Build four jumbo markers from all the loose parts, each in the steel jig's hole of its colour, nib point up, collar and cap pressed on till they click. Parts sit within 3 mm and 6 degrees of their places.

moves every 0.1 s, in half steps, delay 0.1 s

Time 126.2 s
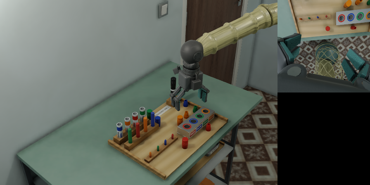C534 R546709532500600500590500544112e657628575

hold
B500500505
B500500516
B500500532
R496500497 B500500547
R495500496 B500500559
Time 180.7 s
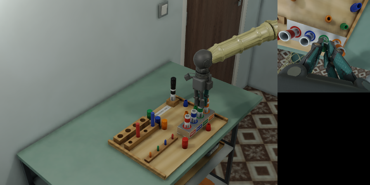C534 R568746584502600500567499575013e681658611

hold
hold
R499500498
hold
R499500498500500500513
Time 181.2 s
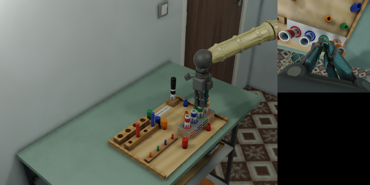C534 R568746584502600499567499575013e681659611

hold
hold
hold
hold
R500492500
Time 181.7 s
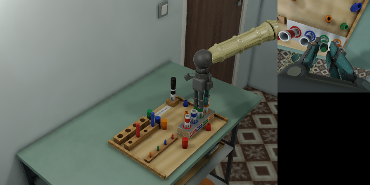C534 R568746584502600499567499575026e681659611

R500484500
R490472499
R474464494
R449466489
R422478483500500500503
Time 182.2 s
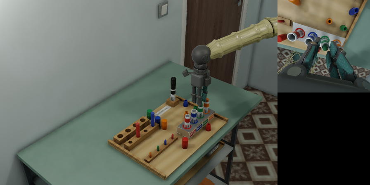C534 R564740583502600499567499575026e679656610

R403490480
R398498480
R398504480501500502500
R398508480
R398510480
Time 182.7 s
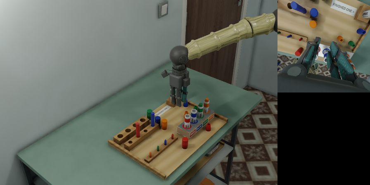C534 R536738578502600499567500575029e650654604

R397512479
R404512482502500504500e413520470
R416514484
R440516490
R464514492
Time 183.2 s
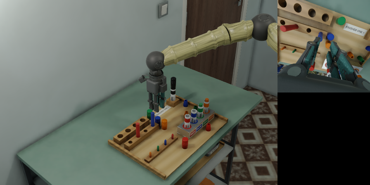C534 R514742573501600499566500575029e631658597

R483510498
hold
hold
hold
hold
R499510498
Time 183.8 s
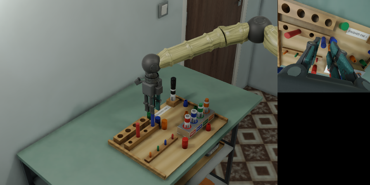C534 R510744573500600500566500575029e626659595

R499522498
R499528498
R500526500
R502516499
hold
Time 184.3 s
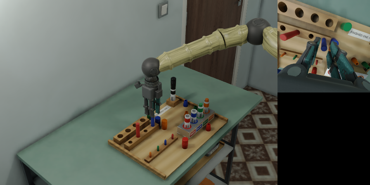C534 R510749572500600500566500575029e625662596

hold
R500500500500500500481
R500500500
hold
hold
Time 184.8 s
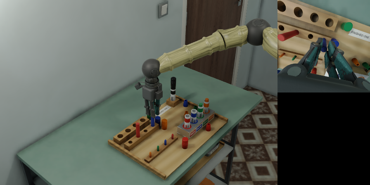C534 R510749573500600500567500575013e625662596

R500496500
R500488500500500500497
R500474500500500500497
R502452499500500500497
R505430497500500500506
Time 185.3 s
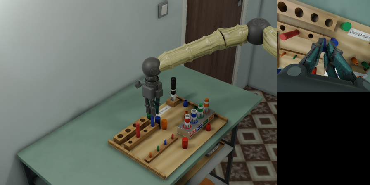C534 R510747573500600500567500575013e626661596

R521416497
R541412500
R565424503
R585444501
R597464502
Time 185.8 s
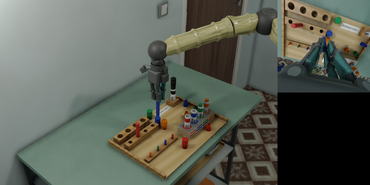C534 R519727573500600500567500575013e636650598

R604476503
R607486503
R604490503
R594496501
R581498502
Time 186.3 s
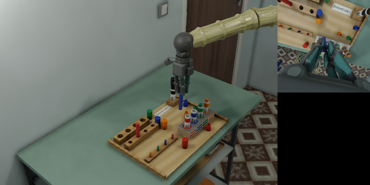C534 R546720574499600500567500575013e662646605

R556504499
R532508501
R513508500
hold
hold
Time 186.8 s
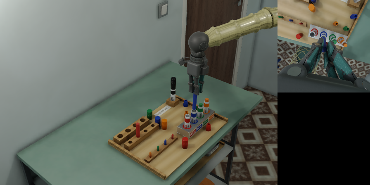C534 R559721574500600500566500575013e674646607

hold
R499502498
R497506499
R497510499
R499514498
R501526497
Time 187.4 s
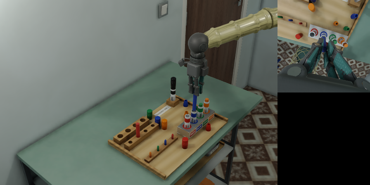C534 R559722574500600500567500575013e674647608

R500540500e497524506
R500558500
R500570500
R499570498
R499564498
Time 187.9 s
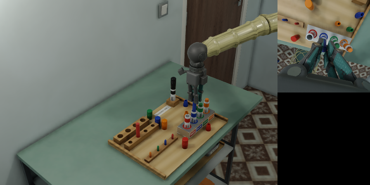C534 R559737574501600500567500575013e671654609

R501550497
R501532497
R501512497
hold
hold
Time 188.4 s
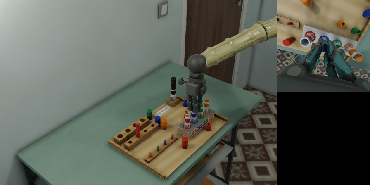C534 R559746574500600500566500575013e670657610

R500500500
R500500500500500500513
hold
hold
hold
